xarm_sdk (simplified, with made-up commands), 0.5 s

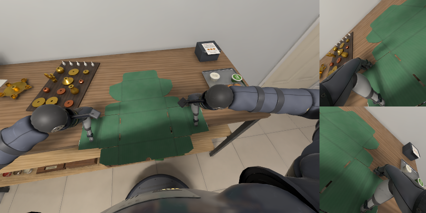R 405 -209 823, -13 1 -99, 99 -2 -13, 96, tips 15 -12 123, 21 106 124, 4 104 126, -13 107 122, -28 104 102. L 413 219 823, -13 0 -99, -99 3 13, 96, tips 15 12 123, 21 -105 124, 4 -105 126, -13 -107 122, -28 -104 102. Base. Head -10 55. Camera 121 -13 1324, 56 -10 -82, -17 -98 0
right.set_servo_cartesian([404.8, -209.0, 822.7, -172.3, -0.3, 88.8])
right.set_gripper_position(850)
right.move_thumb(15.0, -12.1, 123.0)
right.move_index(21.1, 105.9, 124.1)
right.move_middle(3.6, 104.5, 125.7)
right.move_ring(-12.5, 106.7, 121.6)
right.move_little(-28.2, 104.4, 102.2)
left.set_servo_cartesian([413.3, 218.8, 822.7, 172.4, -0.4, -91.5])
left.set_gripper_position(850)
left.move_thumb(15.0, 12.1, 123.0)
left.move_index(21.0, -105.4, 124.0)
left.move_middle(3.8, -105.1, 125.8)
left.move_ring(-12.6, -106.9, 121.5)
left.move_little(-28.1, -104.4, 102.2)
base.move(0.0, 0.0, 0.0)
head.move(-10.0, 55.1)

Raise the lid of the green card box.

right.set_servo_cartesian([409.5, -208.1, 846.1, -171.8, -0.4, 89.8])
right.move_thumb(14.9, -12.0, 123.1)
right.move_index(21.1, 105.6, 124.3)
right.move_middle(3.9, 105.5, 125.2)
right.move_ring(-12.6, 106.7, 121.6)
right.move_little(-28.2, 104.3, 102.2)
left.set_servo_cartesian([411.7, 219.6, 846.3, 171.6, -0.1, -90.8])
left.move_thumb(15.0, 12.0, 123.1)
left.move_index(21.1, -105.7, 124.2)
left.move_middle(3.8, -106.4, 125.5)
